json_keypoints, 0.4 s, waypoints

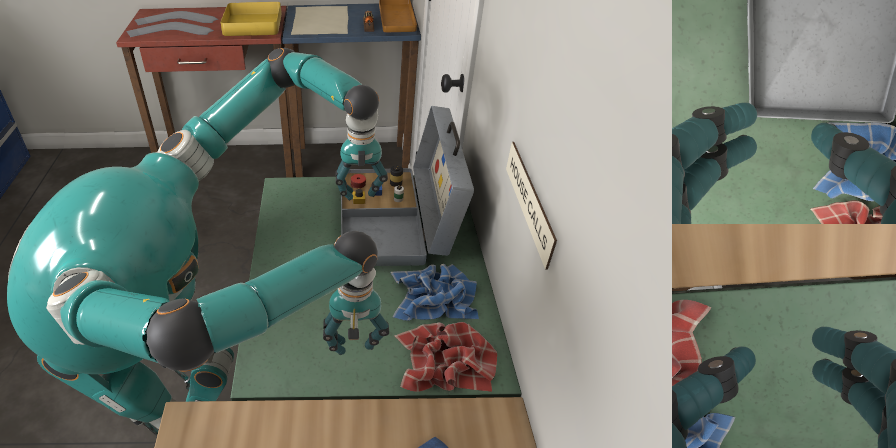R 552 -148 144, 0 -1 -100, -99 -16 0, 36, tips 0 -27 145, 12 26 147, -12 26 147. L 506 252 194, 0 0 -100, 99 17 0, 34, tips 0 26 145, 12 -25 147, -12 -25 147. Base. Camera 649 -797 1014, -14 74 -66, 98 17 -2
{"right": {"points": [552.0, -147.0, 264.2, 579.3, -143.1, 144.2, 524.5, -152.2, 144.3], "thumb": [0.0, -26.9, 145.3], "index": [11.5, 25.6, 146.7], "middle": [-11.5, 25.8, 146.7]}, "left": {"points": [506.1, 251.9, 314.2, 532.4, 256.5, 194.1, 479.1, 247.4, 194.3], "thumb": [0.0, 26.2, 145.1], "index": [11.5, -24.9, 146.9], "middle": [-11.5, -25.0, 146.7]}, "base": [0.0, 0.0, 0.000]}

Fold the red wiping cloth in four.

{"right": {"points": [611.8, -129.0, 199.6, 679.1, -140.6, 97.1, 627.3, -134.1, 77.5], "thumb": [0.0, -26.8, 145.5], "index": [11.5, 26.3, 147.1], "middle": [-11.5, 25.9, 146.8]}, "left": {"points": [506.2, 252.1, 314.3, 532.7, 256.7, 194.2, 479.0, 247.5, 194.4], "thumb": [0.0, 26.5, 145.1], "index": [11.5, -25.1, 147.2], "middle": [-11.5, -25.3, 147.0]}, "base": [0.1, -0.2, 0.000]}
